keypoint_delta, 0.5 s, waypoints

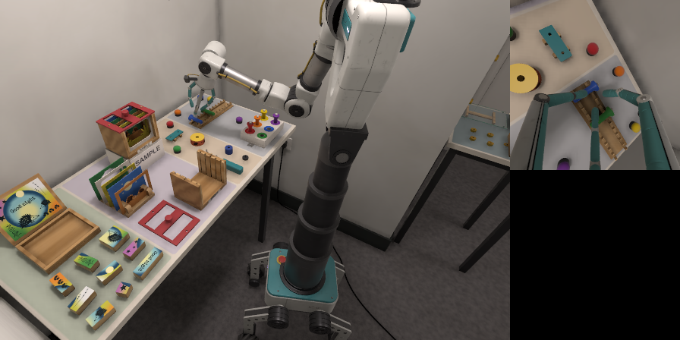R -230 721 1177, -33 92 19, 9 -17 98, 36, tips 0 -24 199, 21 12 200, -21 13 199. Base. Camera 1595, 3 68 74, 100 -4 0

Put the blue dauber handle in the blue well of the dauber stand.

R427500526579510451577528462i500500500m500500500 B500500500
